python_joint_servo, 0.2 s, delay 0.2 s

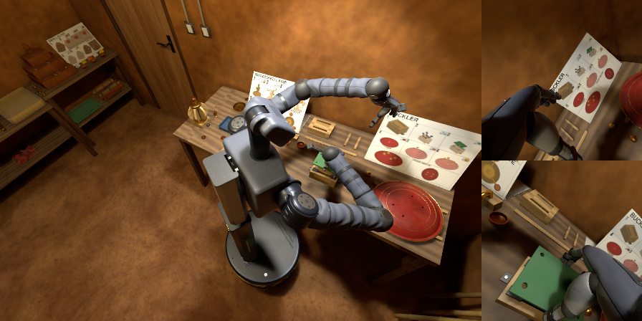R joints 64 26 -79 121 36 -81 61, 450 17 135, 1 0 -100, 87 48 1, 89, tips 14 -7 124, 23 97 125, 6 98 125, -10 43 56, -22 42 51. L joints 102 3 -71 71 61 -97 62, 608 -55 412, 0 0 -100, -100 0 0, 96, tips 15 12 123, 21 -106 124, 4 -106 125, -13 -107 122, -28 -104 102. Torso joints 671. Base. Camera -174 -471 1165, 17 57 -80, 89 -44 -12
right.servo_j([1.114, 0.461, -1.385, 2.105, 0.629, -1.421, 1.057])
right.gripper.move(0.089)
right.move_thumb(0.014, -0.007, 0.124)
right.move_index(0.023, 0.097, 0.125)
right.move_middle(0.006, 0.098, 0.125)
right.move_ring(-0.010, 0.043, 0.056)
right.move_little(-0.022, 0.042, 0.051)
left.servo_j([1.785, 0.055, -1.240, 1.240, 1.062, -1.695, 1.080])
left.gripper.move(0.096)
left.move_thumb(0.015, 0.012, 0.123)
left.move_index(0.021, -0.106, 0.124)
left.move_middle(0.004, -0.106, 0.125)
left.move_ring(-0.013, -0.107, 0.122)
left.move_little(-0.028, -0.104, 0.102)
torso.move(0.671)
base.move(0.000, 0.000, 0.000)

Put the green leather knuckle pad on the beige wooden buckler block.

right.servo_j([1.083, 0.461, -1.413, 2.101, 0.560, -1.401, 1.067])
right.gripper.move(0.075)
right.move_thumb(0.014, 0.009, 0.126)
right.move_index(0.023, 0.088, 0.126)
right.move_middle(0.006, 0.092, 0.126)
right.move_ring(-0.011, 0.042, 0.056)
